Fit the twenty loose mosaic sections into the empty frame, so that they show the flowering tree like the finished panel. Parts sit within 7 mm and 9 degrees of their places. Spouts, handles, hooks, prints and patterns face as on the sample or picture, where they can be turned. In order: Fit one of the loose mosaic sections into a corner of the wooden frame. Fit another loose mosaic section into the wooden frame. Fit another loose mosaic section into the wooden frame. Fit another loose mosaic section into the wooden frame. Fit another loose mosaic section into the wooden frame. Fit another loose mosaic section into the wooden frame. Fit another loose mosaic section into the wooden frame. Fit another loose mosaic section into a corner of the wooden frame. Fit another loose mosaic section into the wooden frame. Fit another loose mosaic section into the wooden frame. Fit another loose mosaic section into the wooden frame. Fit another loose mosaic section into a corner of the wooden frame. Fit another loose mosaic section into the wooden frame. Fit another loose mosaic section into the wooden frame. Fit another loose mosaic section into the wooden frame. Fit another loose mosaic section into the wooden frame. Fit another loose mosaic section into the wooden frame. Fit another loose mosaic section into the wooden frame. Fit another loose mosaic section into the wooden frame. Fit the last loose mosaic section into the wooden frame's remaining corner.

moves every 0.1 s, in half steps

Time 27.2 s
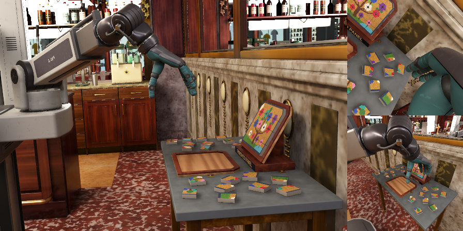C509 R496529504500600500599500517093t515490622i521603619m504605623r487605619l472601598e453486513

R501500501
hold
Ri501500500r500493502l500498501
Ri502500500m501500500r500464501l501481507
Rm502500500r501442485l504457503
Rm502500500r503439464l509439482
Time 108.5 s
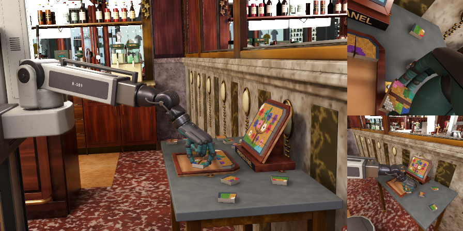C509 R518592544499600506591504458041t515517622i524573623m506572623r492529565l483531556e470537559

R515500543508428497500
R515500543508428494500
R515502543510428492500
R515502543510428492500
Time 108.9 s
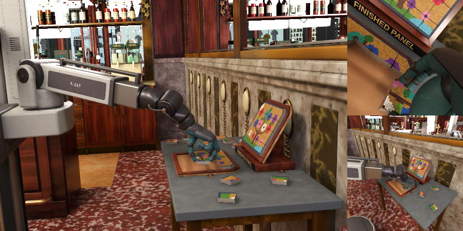C509 R521592555498599510599501516041t515517622i524573623m506572623r492529565l483531556e474538553

R515502543510428492500
R514502545510428492500
R514502545510428492500
R515504543510428492500
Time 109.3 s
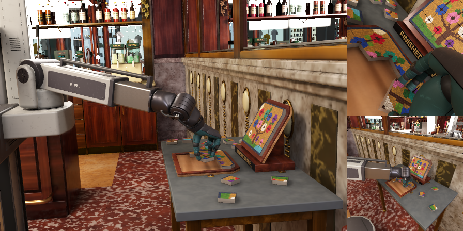C509 R524592564497599514577493564041t515517622i524573623m506572623r492529565l483531556e485540548

R515504543508428491500
R514506545509428490500
R514506545509430490500
R513504539508436491500
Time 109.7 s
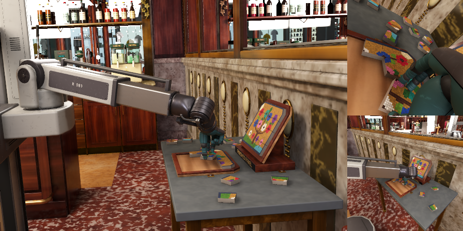C509 R526593573497598517539485591041t515517622i524573623m506572623r492529565l483531556e500544548

R512502535507444493500
R510502525505456494500
R508502518506470497500
R503500508504486498500
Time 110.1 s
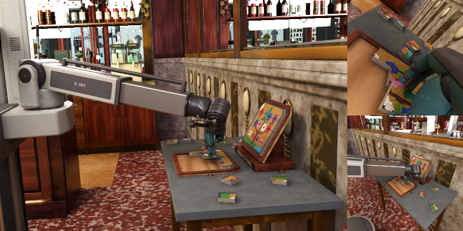C509 R528593579496598520501480598041t515517622i524573623m506572623r492529565l483531556e512546551

hold
R500500500500500500500
R501500501
R501500501
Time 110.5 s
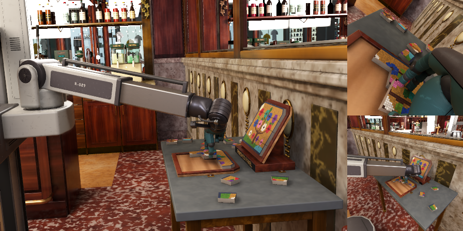C509 R528593580496598521499479598041t515517622i524573623m506572623r492529565l483531556e512546552

R500510503500500503500
R499520501
R500520503
R503514503
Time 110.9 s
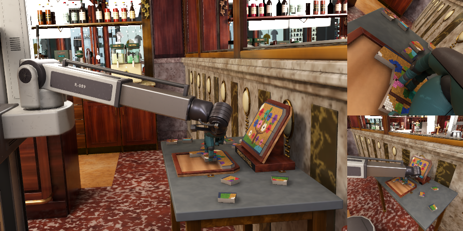C509 R528596580495598521499479598041t515517622i524573623m506572623r492529565l483531556e512549552

R504508504
R504504504
hold
R501500501
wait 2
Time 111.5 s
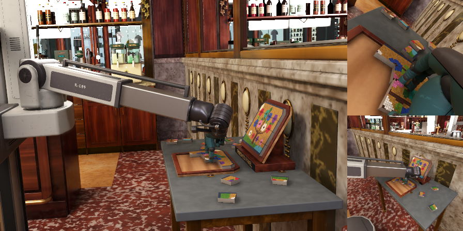C509 R529598581495598521499479598041t515517622i524573623m506572623r492529565l483531556e513550552

R501502501t500510498i500495499m500495499
R502502504500498500500t499500500i500501500m500501500r500500499
Rt500499500r500501500
Rm500501500r499500500
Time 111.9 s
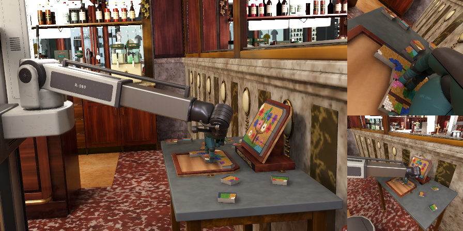C509 R529598582495598521498479598044t515515622i524575623m506573623r492529565l483531556e513550553

Rt500499500i500501500m500501500r500499500
R500498500i500501500m500501500r500499500
R501480499500502500500t500496500i500505500m500505500l500500501
R501462501497506500500t500494500i500509500m500510500r500502505l500499505
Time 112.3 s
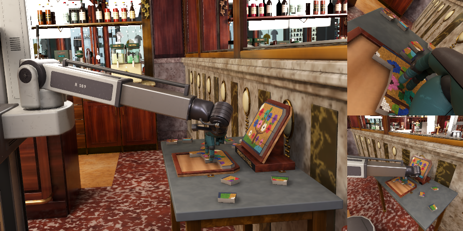C509 R529595581495598521499479598050t515512622i524578623m506576623r492528565l483531557e513548553

R498458514487522496500t500492500i500511500m500512500r500501506l500500509
R498464536478538491500t500495500r500500506l500501510
R509474573477542490500t500499500i500503500r499501507l499501506
R528484606478538488500t500502500r499502505l499501504
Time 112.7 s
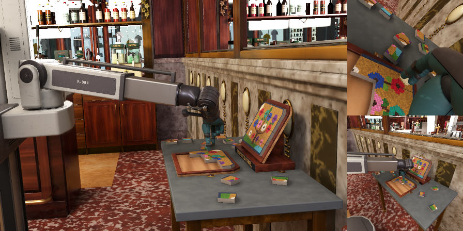C509 R530588592504600506523493597065t515507622i524587623m506586623r492529575l482531566e503538565

R551494616484532488500r499502504
R569500611488524489500l500501504
R583500602492518490500
R590500595494516492500
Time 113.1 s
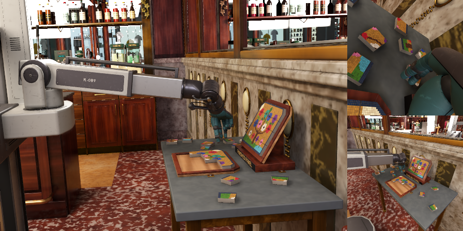C509 R545588614510599496539499592064t515508622i524587623m506587623r491531578l482532570e507535589

R586500583495514493500
R579502571497510494500
R561502552497506494500
R543502533498504496500
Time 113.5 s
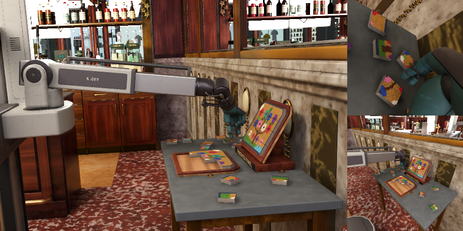C509 R560588628513599492546501589064t515508622i524587623m506587623r491531578l482532570e519535604

R523500516
R509500505
hold
hold
R499518513t500502500i500502500m500498500
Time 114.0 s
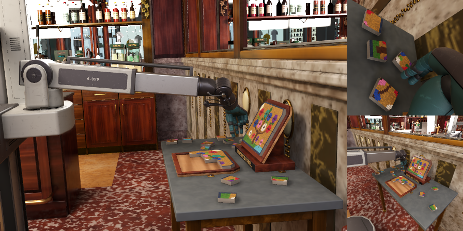C509 R562588629514599493546500589064t515508622i524587623m506587623r491531578l482532570e521535607

R498538526500498500500t500505500i500499500m500495500
R498552526
R499554516i500497500m500495500
R500542506t500502500i500497500m500495500
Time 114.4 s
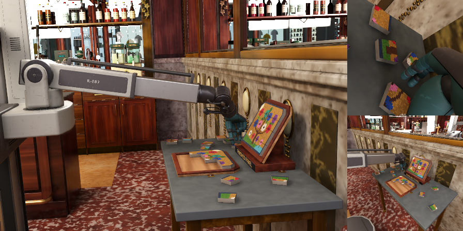C509 R561598634514599493545500589056t515513622i524586623m506582623r491531578l482532570e521544610

R501526501i500497500m500495500
R500512500t500502500i500497500m500495500
Rt500502500i500497500m500495500
Rt500503500m500495500
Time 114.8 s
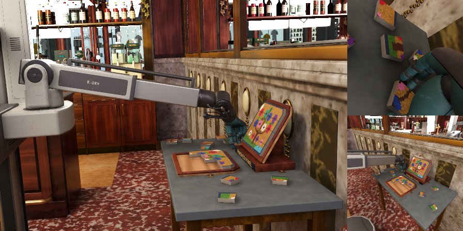C509 R561601634514599493545500589049t516515622i524582623m506575623r491531578l482532570e521547611

Rt499503500i500497500m500495500
Rm500495500
Rt500503500i500498500m500494500
Rt500498500i500497500m500499500
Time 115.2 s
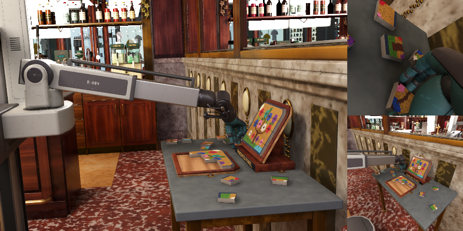C509 R561601634514599493545500589043t515517622i524579623m506571623r491531578l482532570e521547611

hold
Ri500496499
Ri500494500
hold
